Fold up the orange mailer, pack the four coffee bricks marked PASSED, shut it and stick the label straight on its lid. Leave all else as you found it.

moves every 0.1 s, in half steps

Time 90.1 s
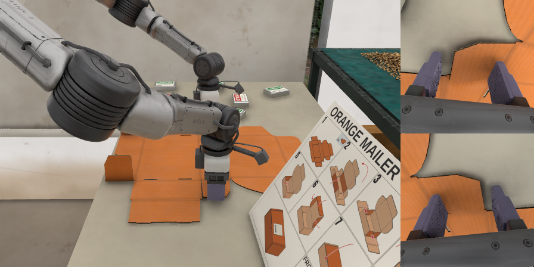C527 R510630434500600507498507400062e463548374 L507630523500600493508493401065e443547563

hold
hold
R498514504 L498506494496506498500
R497526510 L497512487493510498500
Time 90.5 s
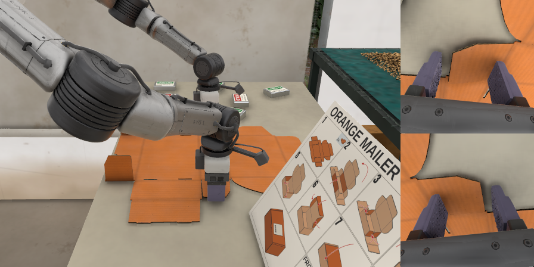C527 R510632434500600507498507400062e463549374 L507631522501600491506491401065e443547563

R495522516501498502500 L495510481494508499500
R496508518500496500500 L498504481
R498504517 L502500486
R498504514503496500500 L500500497
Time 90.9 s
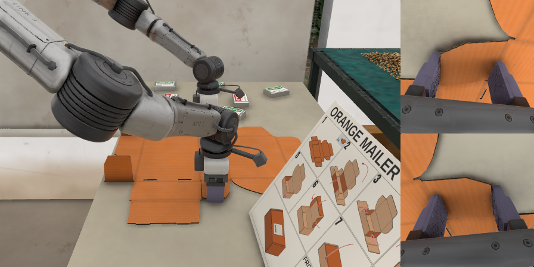C527 R509633436500600505499505400063e463550377 L507632519501599489503489401066e443549561

R499502511
hold
hold
R499500508 L500500500500502500500
R498498507504500502500 L500498497
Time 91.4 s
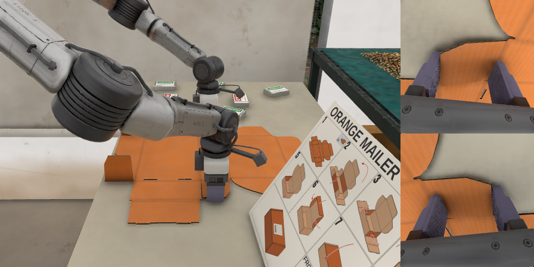C527 R509633436500600506500506400063e463550377 L507632519501599490503490401066e443549561

R498490507506500508500 L501494494496500501500
R498482507511498514500 L501488492490500500500
R499472508518494517500 L500482490484500499500
R499468511524494514500 L499476488482500499500
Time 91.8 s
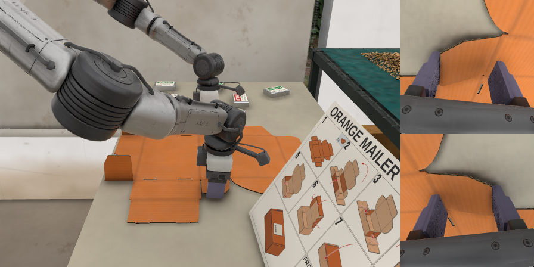C527 R509629437490599514502514401063e464549376 L507629519501599483503483402066e443548563

R499460516530496512500 L498470484476500498500
R497456520535498509500 L500464480472500499500
R497452525536498505500 L499460476467500500500
R498454527534498502500 L500458474467500500500
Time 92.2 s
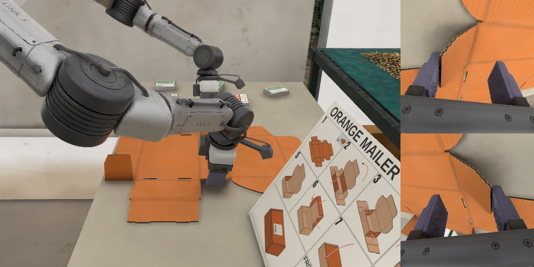C527 R509620441485592536502536407062e462549371 L507621515501593464502464407065e440548567

R500462530526500500500 L499462473474500500500
R500476536514500499500 L502470470486500501500
R500494543504502495500e508500517 L501490462496504508500e520494477
R499510548494506489500e512502526 L502508453504508515500
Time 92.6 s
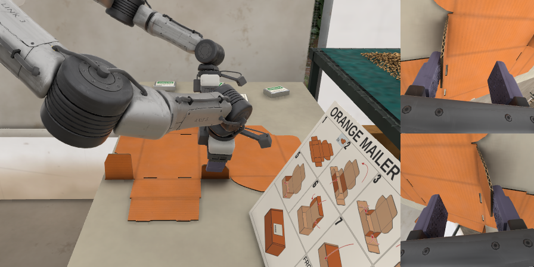C527 R508617449488589543502544410062e461549371 L507617508497590456502456410065e440548567

R499520551489508483500e512506531 L502518448511502504500
R498522552488508481500 L501520446513496490500
R497524555497506487500 L498524448506494488500
R498528552506502495500 L498528451494498495500
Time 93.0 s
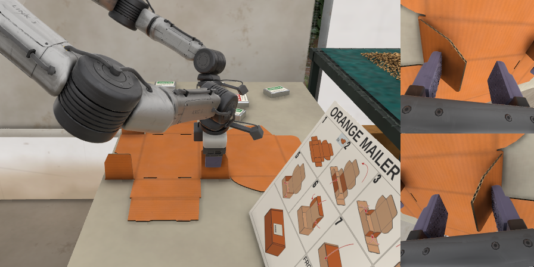C527 R508621460499592539502539408062e463551378 L507621497501592461502461408065e444549559

R499536538517500499500 L499536460482500499500
R499540528523500500500 L500540470476500498500
R498532514517500499500 L499532486
R498514504506500501500
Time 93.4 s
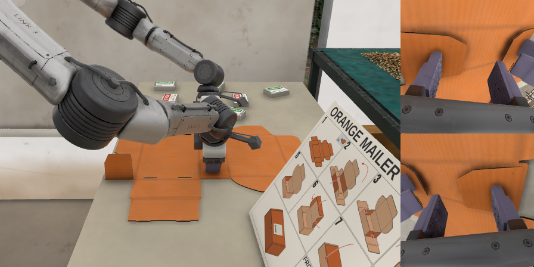C527 R508627464499587549502549413062e460557383 L508627492502587451502451413065e442555554

R498490494496500501500 L498494504506500501500
R497472482484500499500 L498474517514500502500
R493458452464500500500 L493460546534500502500
R483458429449500499500e528444468 L479460571551500501500e516442551
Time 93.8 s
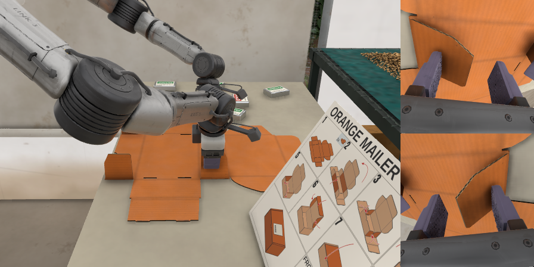C527 R507622458499594534502534406062e463553380 L506622498501594466502466406065e443551558

R452480421449504499500 L447480579551496501500e498452562
R419504421460506501500 L416504575540494502500
R408518410474506502500 L404520585524494502500
R423518393486504501500 L418518604513496500500
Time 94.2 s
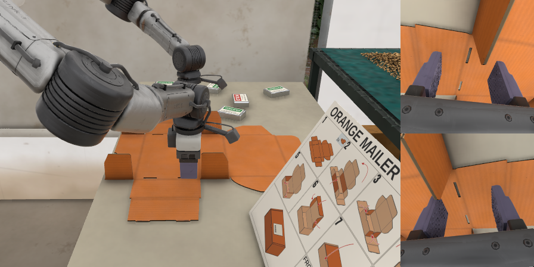C527 R494622444500599511499511401062e462547369 L493622512501599489505489401065e439545571

R449512378 L443514620506496501500
R459514375497502500500e448472403 L456514623504498502500e440476576
R459532388 L455532608
R458546413498502501500 L454546584
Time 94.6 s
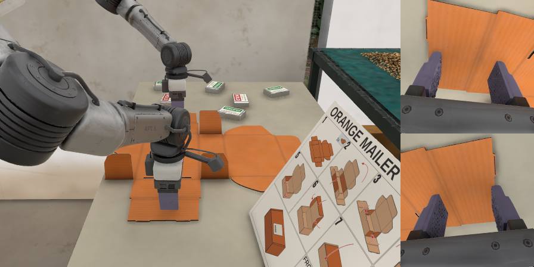C527 R483627417501600508498508400062e451543350 L481627538501600492507492401065e427541587

R469538450 L467538548
hold
hold
hold
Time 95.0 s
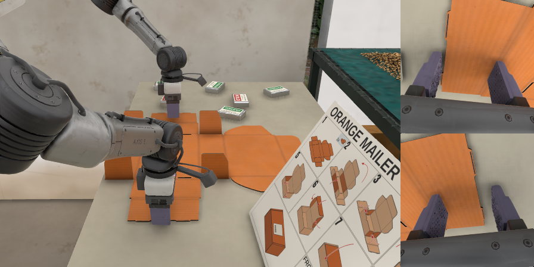C527 R481630413500600507497507400062e448544347 L478630542501600492507492401065e422542589

R500500500
L497502500500498500500
R499504506 L500504503
R499512516 L499512506
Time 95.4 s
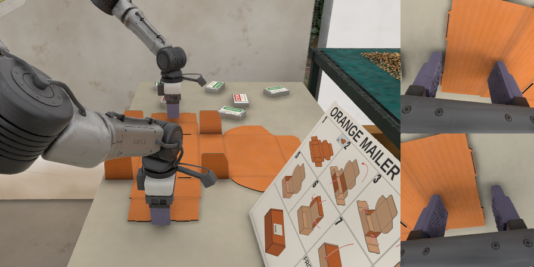C527 R481631414500600507497507400062e448544347 L478631542501600492508492401065e422542589

R499518521 L498516504
R498516517 L499516498
R499510511 L501510492500502500500
R500504510500498500500 L499504486500504500500
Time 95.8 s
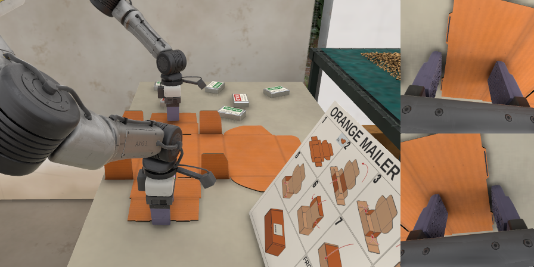C527 R480633416500600507497507400063e448546350 L477633543501600493507493401066e423544588

R500502513500496500500 L501504484
R499502511 L499502488
hold
L500502493
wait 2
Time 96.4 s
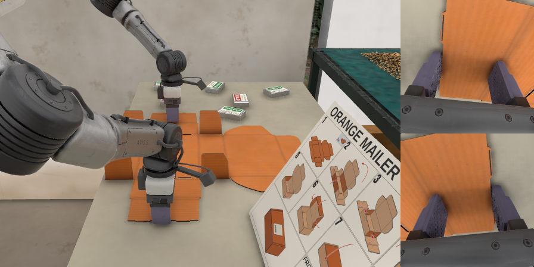C527 R480633417500600505499505400063e449547351 L477633541500600494506494400066e423544588

R500496507504498512500 L500498493499502511500
R499492508504498522500 L500494493497502522500
R499490508506494528500 L500490490492506526500
R497490510512492526500 L500488490486508524500
